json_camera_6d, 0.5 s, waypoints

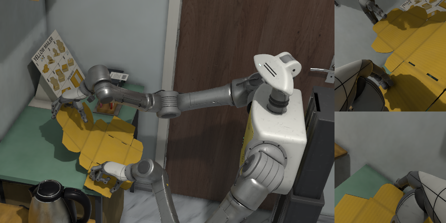R -384 26 1880, -12 80 58, -98 -19 7, 104, tips 9 -10 133, 25 115 134, 7 113 135, -11 43 71. L -246 276 1850, -48 66 57, 81 59 0, 67, tips 12 -7 134, 25 -90 135, 7 -91 135, -11 -44 67. Base. Camera 1347, 8 -81 -58
{"right": {"position": [-0.384, 0.026, 1.880], "rotation": [-0.163, 0.564, -0.810, -0.980, -0.189, 0.066], "gripper": 0.104, "thumb": [0.009, -0.010, 0.133], "index": [0.025, 0.115, 0.134], "middle": [0.007, 0.113, 0.135], "ring": [-0.011, 0.043, 0.071]}, "left": {"position": [-0.246, 0.276, 1.850], "rotation": [0.336, -0.465, 0.819, 0.811, 0.586, 0.000], "gripper": 0.067, "thumb": [0.012, -0.007, 0.134], "index": [0.025, -0.090, 0.135], "middle": [0.007, -0.091, 0.135], "ring": [-0.011, -0.044, 0.067]}, "base": [0.000, 0.000, 0.000]}

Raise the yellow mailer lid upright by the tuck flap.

{"right": {"position": [-0.278, 0.018, 1.877], "rotation": [-0.017, 0.567, -0.824, -0.973, -0.198, -0.116], "gripper": 0.104, "thumb": [0.009, -0.010, 0.133], "index": [0.026, 0.108, 0.136], "middle": [0.007, 0.113, 0.135], "ring": [-0.011, 0.043, 0.071]}, "left": {"position": [-0.257, 0.291, 1.861], "rotation": [0.348, -0.516, 0.782, 0.923, 0.336, -0.189], "gripper": 0.067, "thumb": [0.012, -0.010, 0.134], "index": [0.025, -0.093, 0.136], "middle": [0.007, -0.092, 0.135], "ring": [-0.011, -0.043, 0.069]}, "base": [0.000, 0.000, 0.000]}
